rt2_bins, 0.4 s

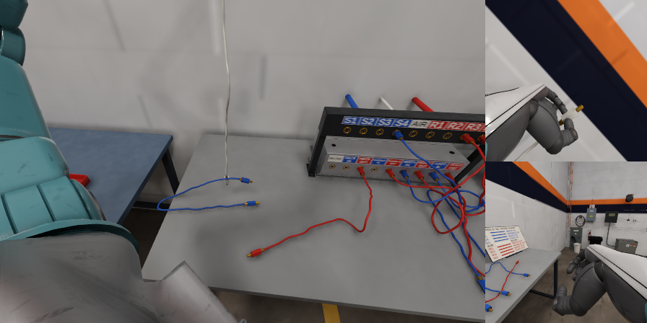R 395 -475 1065, 68 22 -70, 52 -81 25, 17, tips 17 24 106, 17 69 108, 6 43 74. L 494 443 1598, 91 -41 5, -41 -91 0, 4, tips 18 -34 106, 19 -60 108, 6 -45 62. Base. Head 42 42. Camera 106 56 1449, 55 50 -67, 67 -74 0

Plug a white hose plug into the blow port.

0 128 128 128 128 128 128 210 128 128 128 128 128 128 128 128 128 157 138 128 128 128 128 255 128 128 128 128 128 128 128 128 128 128 128 128 128 128
